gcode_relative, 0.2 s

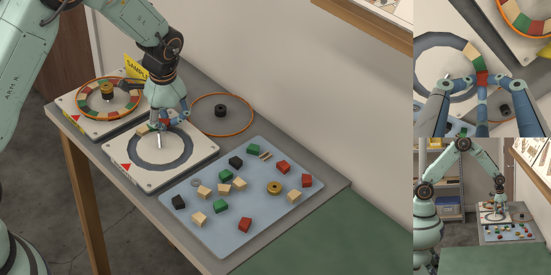R 479 141 41, 9 9 -99, 94 32 11, 16, tips 0 -18 146, 15 10 146, -11 6 144. Base. Camera -82 -757 1002, 43 58 -69, 80 -60 -1

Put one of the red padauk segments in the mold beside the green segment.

G91 G1 X-1.1 Y-0.1 Z-3.3 A0.0 B0.0 C0.0 S1.7
